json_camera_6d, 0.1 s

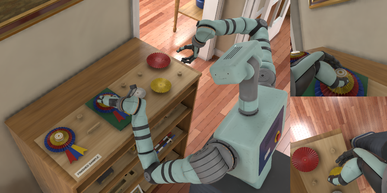R 174 -199 1437, -81 18 55, 50 69 52, 38, tips 13 14 104, 18 65 105, 4 65 105. L -176 4 1383, -26 -16 95, 97 -3 26, 32, tips 14 -17 104, 18 -59 105, 3 -65 105. Base. Camera 1073, 1 -68 -73
{"right": {"position": [0.174, -0.199, 1.437], "rotation": [0.288, -0.700, 0.653, 0.503, 0.691, 0.519], "gripper": 0.038, "thumb": [0.013, 0.014, 0.104], "index": [0.018, 0.065, 0.105], "middle": [0.004, 0.065, 0.105]}, "left": {"position": [-0.176, 0.004, 1.383], "rotation": [0.009, -0.987, -0.159, 0.966, -0.032, 0.258], "gripper": 0.032, "thumb": [0.014, -0.017, 0.104], "index": [0.018, -0.059, 0.105], "middle": [0.003, -0.065, 0.105]}, "base": [0.000, 0.000, 0.000]}

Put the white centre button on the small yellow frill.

{"right": {"position": [0.174, -0.199, 1.438], "rotation": [0.288, -0.700, 0.653, 0.503, 0.691, 0.519], "gripper": 0.038, "thumb": [0.012, 0.014, 0.104], "index": [0.018, 0.065, 0.105], "middle": [0.004, 0.065, 0.105]}, "left": {"position": [-0.177, 0.008, 1.387], "rotation": [0.009, -0.987, -0.159, 0.965, -0.033, 0.259], "gripper": 0.017, "thumb": [0.014, -0.023, 0.103], "index": [0.018, -0.059, 0.105], "middle": [0.004, -0.060, 0.105]}, "base": [0.000, 0.000, 0.000]}
